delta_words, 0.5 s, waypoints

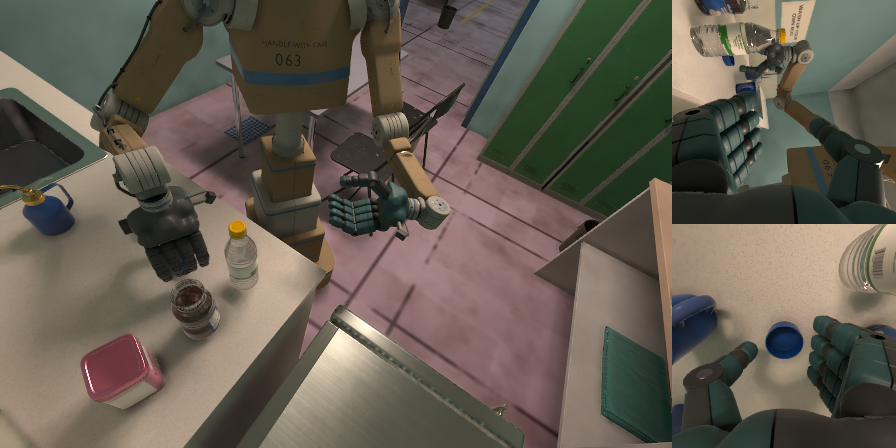R -285 694 417, 0 100 -2, 56 -2 -83, 78, tips 0 -53 180, 43 51 183, 14 51 183, -14 51 183, -43 51 183. L 112 574 546, -99 -12 -4, 12 -99 8, 73, tips 0 51 180, 43 -47 184, 14 -47 184, -14 -47 184, -43 -47 184. Camera 1690, 13 78 62, 99 -16 0

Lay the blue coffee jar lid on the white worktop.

R left 1 up 64 away 3 tipnear 20 tipleft 1 open 2t500498500i500501500m500501500r500501500l500501500 L away 1 open 1t500500500i500499500m500499500r500499500l500499500
